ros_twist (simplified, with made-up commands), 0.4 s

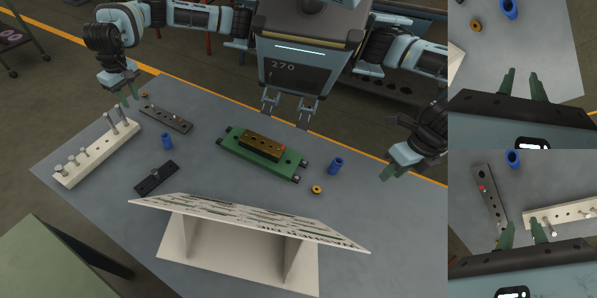R 540 -469 163, 0 1 -100, 98 -18 0, 34. L 512 332 132, 1 0 -100, -61 79 -1, 31. Base. Camera 961 49 650, -56 -25 -79, -38 93 -2

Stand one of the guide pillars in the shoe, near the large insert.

right_twist: {linear: {x: 0.021, y: -0.143, z: 0.004}, angular: {x: 0.00, y: 0.00, z: 0.00}}
right_gripper: {position: 0.034}
left_twist: {linear: {x: 0.000, y: 0.000, z: 0.000}, angular: {x: 0.00, y: 0.00, z: 0.00}}
left_gripper: {position: 0.031}
cmd_vel: {linear: {x: 0.000, y: 0.000}, angular: {z: 0.000}}
